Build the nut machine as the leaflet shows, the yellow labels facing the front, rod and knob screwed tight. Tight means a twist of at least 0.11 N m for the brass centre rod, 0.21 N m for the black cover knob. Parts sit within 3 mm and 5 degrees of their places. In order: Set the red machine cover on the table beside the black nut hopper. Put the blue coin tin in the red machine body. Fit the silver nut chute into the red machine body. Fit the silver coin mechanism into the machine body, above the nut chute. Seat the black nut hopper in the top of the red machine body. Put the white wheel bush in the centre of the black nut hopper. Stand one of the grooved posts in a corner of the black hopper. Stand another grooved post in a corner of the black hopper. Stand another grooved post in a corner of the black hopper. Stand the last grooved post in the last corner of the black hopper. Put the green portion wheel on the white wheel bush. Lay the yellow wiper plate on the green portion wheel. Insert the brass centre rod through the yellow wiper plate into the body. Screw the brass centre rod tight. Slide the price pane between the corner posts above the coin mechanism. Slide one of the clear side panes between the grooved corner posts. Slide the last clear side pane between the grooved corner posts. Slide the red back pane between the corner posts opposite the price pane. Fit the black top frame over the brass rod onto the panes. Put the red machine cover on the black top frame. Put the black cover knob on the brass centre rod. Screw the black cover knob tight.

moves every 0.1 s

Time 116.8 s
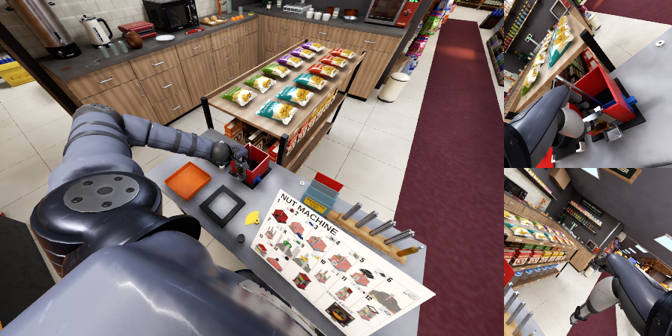C552 R630562262510582556515443581096t515488623i521606624m504606625r487607622l472604602e601594166 L482650376498599510445507417008t515467625i523445625m507443625r490457556l478458551e403561334 E536552

Lt500502500i499498500m500498500
Lt500503500i500497500m500497500
Lt500504500i500496500m500496500
L500499500t500504500i500493500m500495500r500500503l500501504
Lt500502500i500494500r500501503l500501503
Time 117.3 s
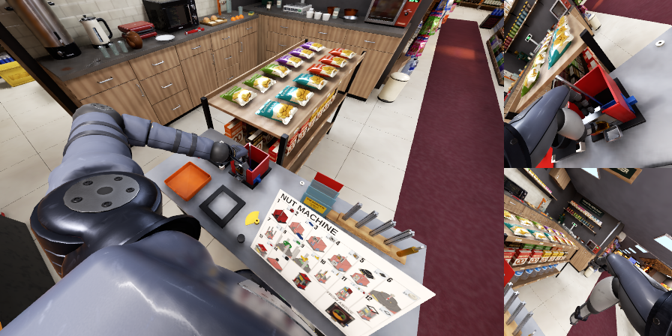C553 R630562262510582556515443581096t515488623i521606624m504606625r487607622l472604602e601594166 L482650376498599510445507417019t514472625i523438625m507437625r490458557l478459553e403561334 E536552

Lt501500500i501496500m499497500r500502507l501502505
L499498500m499499500r500501503l500500503
L499490500r500500502l500500503
L500480500r500500502l500500503
L500472500l501500502
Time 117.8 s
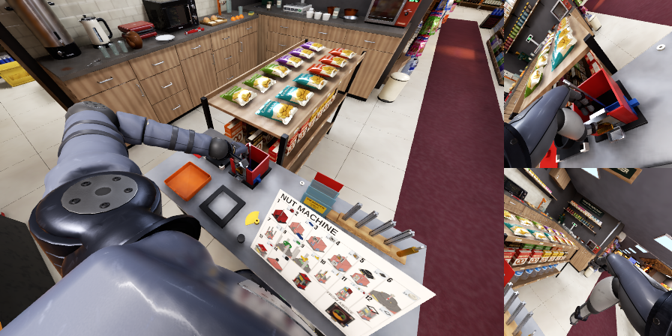C553 R630562262510582556515443581096t515488623i521606624m504606625r487607622l472604602e601594166 L482644376498599510445507417021t515472625i524436625m506435625r490459563l478460558e401559333 E536552

L500465499501502499500t500499500r500500502
L500457498504505497500r500500502l501500501
L498450496506507494500
L496446495507510492500l500501501
L496444494508511491500r500501501
